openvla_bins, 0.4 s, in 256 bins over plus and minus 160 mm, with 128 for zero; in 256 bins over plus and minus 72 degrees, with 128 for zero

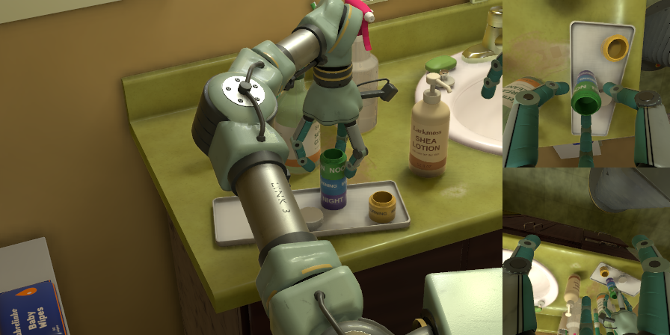R 383 -74 1136, 6 83 56, -100 8 -1, 142, tips 0 -82 147, 71 41 147, -71 41 147. L 133 -12 1366, 6 83 56, 62 41 -67, 59, tips 0 37 146, 33 -19 146, -32 -19 146. Base. Camera 853, -6 -83 -56

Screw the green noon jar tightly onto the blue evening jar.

128 128 128 128 128 128 255 128 128 128 128 128 128 128 128 128 128 128 127 124 70 88 104 128 125 129 126 129 129 131 130 129 128 128 128
